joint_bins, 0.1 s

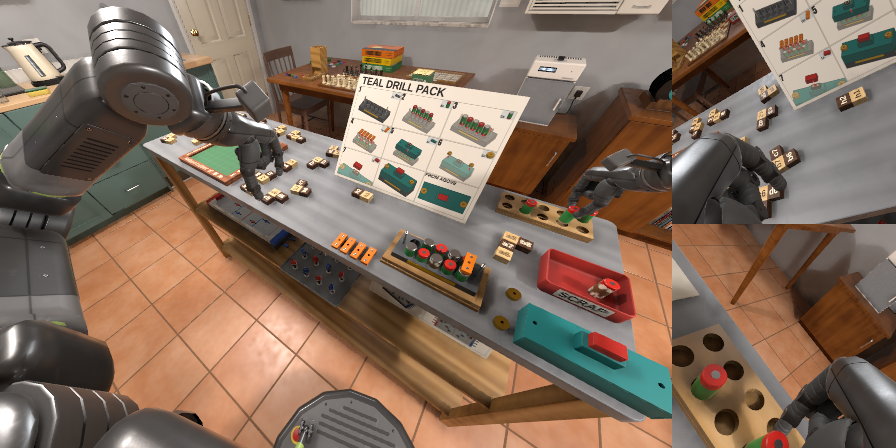R joints 112 49 -112 67 95 -48 14, 670 -377 36, 0 0 -100, 100 8 0, 8, tips 15 30 124, 15 61 126, 7 45 63, -10 41 57, -22 41 52. L joints 98 65 -55 127 80 -99 56, 422 259 170, 0 -1 -100, -100 1 0, 39, tips 15 -9 124, 15 -84 125, 6 -43 74, -10 -40 66, -21 -39 60. Torso joints 211. Base. Head 18 40. Camera 136 26 415, 64 24 -73, 31 -95 -4

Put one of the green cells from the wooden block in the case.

131 128 130 128 128 124 128 0 128 128 128 128 128 128 128 128 128 128 128 128 128 128 128 128 128 128 128 128 128 128 104 128 128 128 128 128 128 128 128 128 128 128 128 128 128 128 128 128 128 128 128 128
